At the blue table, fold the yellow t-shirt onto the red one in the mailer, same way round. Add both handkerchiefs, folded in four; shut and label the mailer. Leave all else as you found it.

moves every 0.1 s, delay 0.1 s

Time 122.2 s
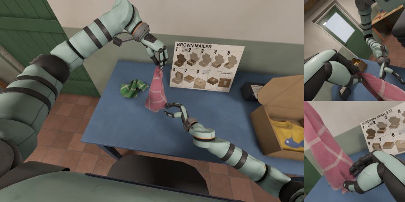C555 R519634329412533533535499594021t513522604i518556605m504556606e604615244 L509582345528594482420534550000t512468605i518458605m503462605e426567322 E509554

hold
R499499499
R499499499
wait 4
R498499500
R496500500
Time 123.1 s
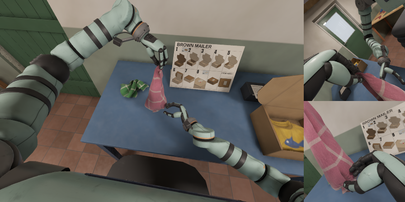C555 R518634329412533533535499594021t513522604i518556605m504556606e603615244 L509582345528594482420534550000t512468605i518458605m503462605e426567322 E509554

R493501501
R492502502
R491502502
R491502501
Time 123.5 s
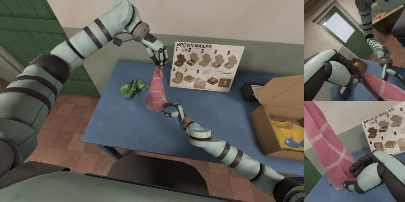C555 R516636330412533533535500594021t513522604i518556605m504556606e601616245 L509582345528594482420534550000t512468605i518458605m503462605e426567322 E509554

R492501501
R492501502e494501506
R492501502e494501506
R493501502e494502504
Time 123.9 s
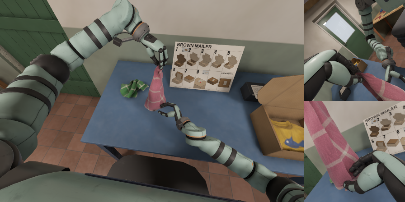C555 R512637331412533533535499594021t513522604i518556605m504556606e598618246 L509582345528594482420534550000t512468605i518458605m503462605e426567322 E509554

R495501501e495503503
R496500500e497502502
Re498500502
hold
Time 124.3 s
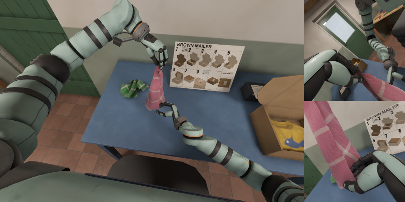C555 R510638332412533533535499594021t513522604i518556605m504556606e596619247 L509582345528594482420534550000t512468605i518458605m503462605e426567322 E509554

hold
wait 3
R497499499
R495499500
R494499500
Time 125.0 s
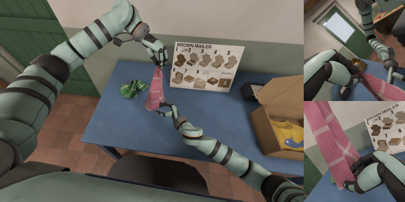C555 R509638332412533533535499594021t513522604i518556605m504556606e595619248 L509582345528594482420534550000t512468605i518458605m503462605e426567322 E509554

R494498499
R496498499
hold
hold
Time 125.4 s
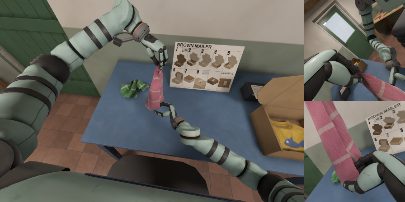C555 R507638332412533533535499594021t513522604i518556605m504556606e593620248 L509582345528594482420534550000t512468605i518458605m503462605e427567322 E509554

hold
hold
hold
Rt500504500i500496500m500495500
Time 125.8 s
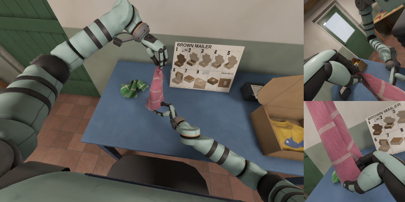C555 R507638332412533533535499594021t513522604i518556605m504556606e593620248 L509582345528594482420534550000t512468605i518458605m503462605e426567322 E509554

Rt500505500m500494500
Ri500496500
Rt500504500i500495500m500494499
Rt500504500m500494499
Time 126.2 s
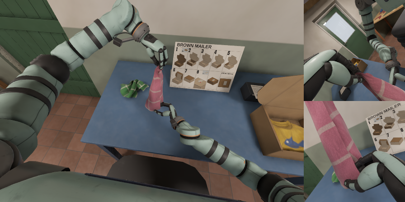C555 R507638332412533533535499594013t513526604i518553605m504551606e593620248 L509582345528594482420534550000t512468605i518458605m503462605e426567322 E509554

Rt500504500i500495500m500495500
Rt500504500i500495500m500495500
Rt500504500i500495500m500496500
Rt500504500i500495500m500495500
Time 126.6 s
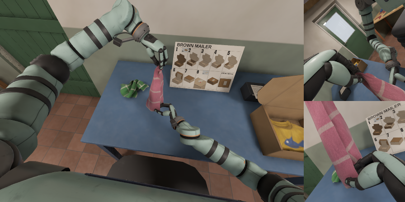C555 R507638332412533533535499594003t513530604i518547605m504545605e593620248 L509582345528594482420534550000t512468605i518458605m503462605e426567322 E509554

Rt500504500i500495499m500495500
Rt500505500i500494499m500495500
Rt500506500
Rt500505499m500497499
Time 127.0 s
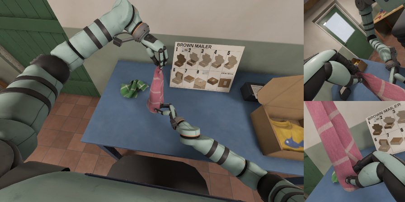C555 R507638332412533533535499594000t513532605i518544606m503541606e593620248 L509582345528594482420534550000t512468605i518458605m503462605e426567322 E509554

Rt500508497m500496498
Rt501513495i498493497m500495497
Rt501515495i498491497m501494497
hold
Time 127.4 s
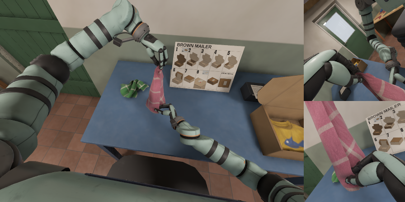C555 R507638332412533533535499594000t513533605i518542606m503540606e593620248 L509582345528594482420534550000t512468605i518458605m503462605e426567322 E509554

hold
hold
hold
hold
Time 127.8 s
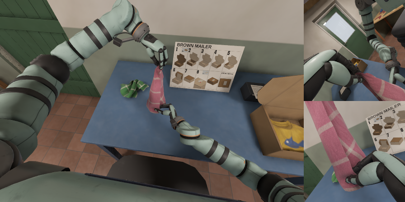C555 R507638332412533533535499594000t513533605i517543606m504540606e593620248 L509582345528594482420534550000t512468605i518458605m503462605e426567322 E509554

hold
L500499499500499500500
R502497498500500499500 L498499498499497500500
R505496498499499497500 L496500497499494501500
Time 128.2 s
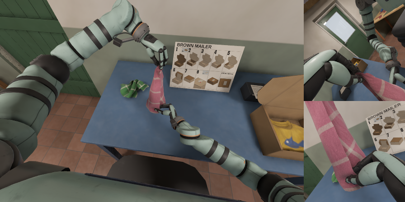C555 R507638332412533533535499594000t513533605i517543606m504540606e593620248 L509582345528594482420534549000t512468605i518458605m503462605e426567322 E509554

R508495498499498495500 L495501496499491501500
R510494497499498493500 L494502495498489501500
R510493496499498493500 L494502495498488502500
R510492497500498493500 L494502495498488502500
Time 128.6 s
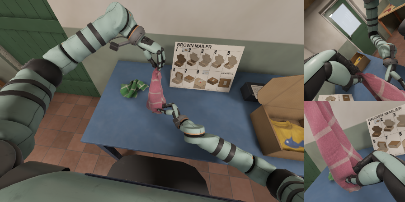C555 R511636331414541531533498594000t513533605i517543606m504540606e599616251 L507584344529594484413533536000t512468605i518458605m503462605e420569320 E509554

R511493497499497493500 L494502495498488502500
R511494496499497493500e517482513 L494502495498488502500
R510493497499498493500 L494503495498489502500
R510493497499498493500 L493503495498488502500
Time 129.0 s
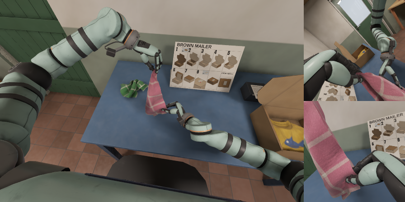C555 R516634330418551527529496596000t513533605i517543606m504540606e606609256 L504585342529595486407531518000t512468605i518458605m503462605e413570316 E509554

R510493497499498493500 L493501496498488501500
R510493496499498493500 L494502495498488501500
R510493496499497493500 L494502495498488502500
R511494497499497493500 L494502495498488502500
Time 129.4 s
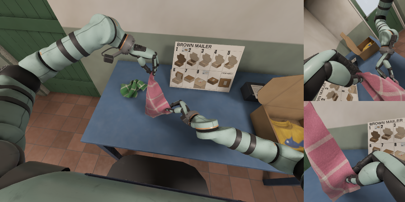C555 R521632329423560524526495596000t513533605i517543606m504540606e612602259 L501587341529595489404529499000t512468605i518458606m503462605e406569313 E509554

R511494497499498493500 L494502496498488502500
R510493497499498493500 L494502496498488502500
R510493496499498493500 L494502495498488502500
R510493496499498493500e509480508 L494502495498488502500
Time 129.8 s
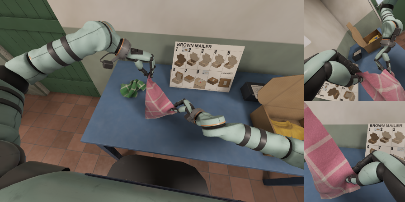C555 R525630328429568520522493597000t513534605i517543606m504540606e616595262 L498588339528596491405526480000t512468605i518457606m503462605e400567310 E509554

R509493497499497493500 L494503495498488502500
R509492497499497493500 L494503495498488502500
R508491497499498493500 L494504495498488502500
R508489497499498492500 L495505495498488502500
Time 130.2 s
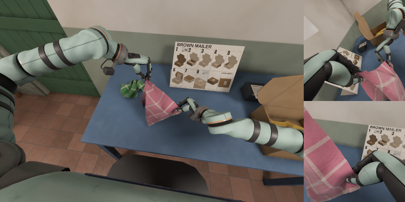C555 R530627326437575517517493598000t513534605i517543606m504540606e620586264 L496590338526596493410522462000t512467605i518457606m503462605e396564307 E509554

R507488497498497491500 L495507495498488502500
R506488497498497491500 L495508495498488502500
R506487497499497492500 L496508494498488502500
R506487497499497492500 L496508494498488502500
